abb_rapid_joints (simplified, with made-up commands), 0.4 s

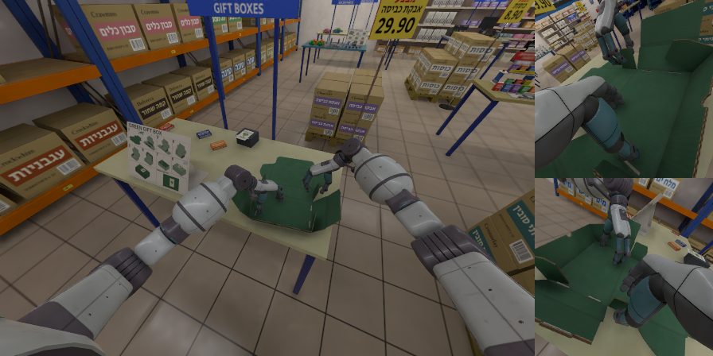R joints 67 26 -45 62 86 -83 -61, 766 -139 847, -18 4 -98, 11 99 2, 42, tips 22 24 153, 30 87 155, 6 86 154. L joints 44 30 -38 96 53 -63 -8, 680 69 803, -8 -11 -99, -71 70 -2, 100, tips 21 4 153, 30 -118 155, 6 -116 153. Torso joints 522. Base. Head 8 45. Camera 162 11 1499, 70 10 -71, 14 -99 0
T_ROB_R: MoveAbsJ [66.5,25.8,-44.6,62.0,85.9,-82.9,-60.9], v10, fine, tool0;
T_ROB_R: g_MoveTo 42.0;
T_ROB_R: Set_thumb [21.7,24.0,153.3];
T_ROB_R: Set_index [29.8,86.9,154.7];
T_ROB_R: Set_middle [6.3,85.9,154.5];
T_ROB_L: MoveAbsJ [44.2,29.6,-37.6,95.6,52.7,-63.1,-8.4], v10, fine, tool0;
T_ROB_L: g_MoveTo 99.9;
T_ROB_L: Set_thumb [21.3,3.6,153.2];
T_ROB_L: Set_index [29.8,-117.6,154.9];
T_ROB_L: Set_middle [5.6,-115.7,152.8];
Set_torso [521.8];
Set_base [0.0,0.0,0.0];
Set_head [8.0,45.0];

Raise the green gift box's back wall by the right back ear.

T_ROB_R: MoveAbsJ [67.7,24.6,-45.2,59.2,86.0,-84.6,-60.6], v30, fine, tool0;
T_ROB_R: g_MoveTo 26.9;
T_ROB_R: Set_thumb [21.7,31.8,153.4];
T_ROB_R: Set_index [29.8,77.7,154.8];
T_ROB_R: Set_middle [5.3,77.8,154.5];
T_ROB_L: MoveAbsJ [44.3,29.3,-37.9,94.3,53.4,-63.3,-9.2], v30, fine, tool0;
T_ROB_L: g_MoveTo 99.1;
T_ROB_L: Set_thumb [21.1,1.9,153.5];
T_ROB_L: Set_index [29.7,-117.0,154.9];
T_ROB_L: Set_middle [5.7,-117.6,154.7];
Set_torso [520.8];
